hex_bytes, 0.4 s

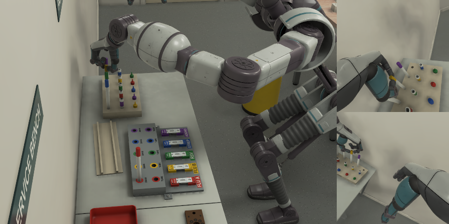R -81 732 1902, 0 100 0, -99 0 -11, 119, tips 21 -14 152, 30 130 154, 6 130 155. L -231 881 1565, -4 100 3, 82 5 -57, 5, tips 24 -38 134, 27 -73 136, 9 -54 93. Camera 1014, 1 57 82, 100 -1 0

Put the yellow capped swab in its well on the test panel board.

7FE7FF8008008008000008008008008008008008008008007FF801813800800800FF97FE7E67EB7FF82D7ED800800800
